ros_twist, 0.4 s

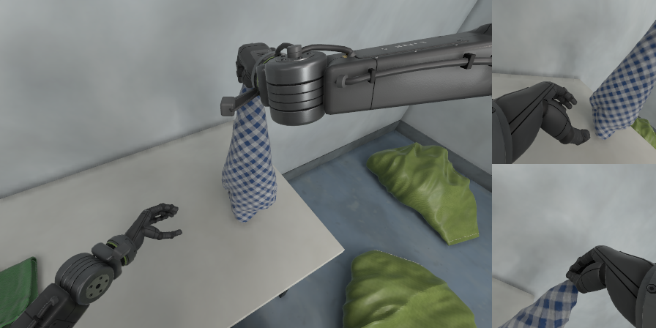R 540 3 1267, 57 16 -81, 78 21 59, 0, tips 14 46 99, 19 46 105, 4 47 105, -11 41 103, -23 43 92. L 391 177 977, 32 -81 -50, -94 -34 -5, 49, tips 13 -8 104, 18 -70 105, 3 -70 105, -11 -71 102, -23 -73 92. Base. Head 0 49. Camera 131 1 1489, 66 0 -75, 0 -100 0

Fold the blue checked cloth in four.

right_twist: {linear: {x: 0.000, y: 0.000, z: 0.000}, angular: {x: 0.00, y: 0.00, z: 0.00}}
right_gripper: {position: 0.000}
right_thumb: {thumb_x: 0.000, thumb_y: 0.000, thumb_z: 0.000}
right_index: {index_x: 0.000, index_y: 0.000, index_z: 0.000}
right_middle: {middle_x: 0.000, middle_y: 0.000, middle_z: 0.000}
right_ring: {ring_x: 0.000, ring_y: 0.000, ring_z: 0.000}
right_little: {little_x: 0.000, little_y: 0.000, little_z: 0.000}
left_twist: {linear: {x: 0.000, y: 0.000, z: 0.000}, angular: {x: 0.00, y: 0.00, z: 0.00}}
left_gripper: {position: 0.049}
left_thumb: {thumb_x: 0.000, thumb_y: 0.000, thumb_z: 0.000}
left_index: {index_x: 0.000, index_y: 0.000, index_z: 0.000}
left_middle: {middle_x: 0.000, middle_y: 0.000, middle_z: 0.000}
left_ring: {ring_x: 0.000, ring_y: 0.000, ring_z: 0.000}
left_little: {little_x: 0.000, little_y: 0.000, little_z: 0.000}
cmd_vel: {linear: {x: 0.000, y: 0.000}, angular: {z: 0.000}}
head: {pan: 0.00, tilt: 0.00}
